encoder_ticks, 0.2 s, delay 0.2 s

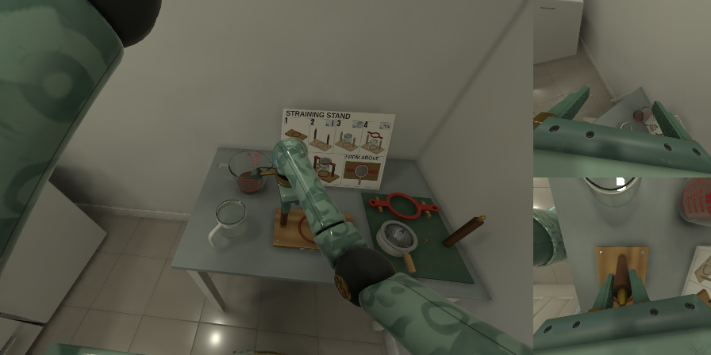R joints 44 -17 -21 59 46 -127 149, 514 -10 141, 0 0 -100, 97 23 0, 26. L joints 122 -23 64 138 49 125 -108, 309 456 572, 68 28 -67, 64 -67 37, 110. Torso joints 407. Base. Head 6 47. Camera 123 8 684, 68 7 -73, 10 -100 0
2551,1853,1812,2718,2574,598,3744,26,3433,1791,2771,3616,2610,3466,817,110,407,0,0,2048,2113,2583

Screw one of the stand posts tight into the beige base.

2574,1909,1709,2720,2684,613,3293,40,3433,1791,2770,3616,2610,3466,817,110,406,0,0,2048,2113,2582
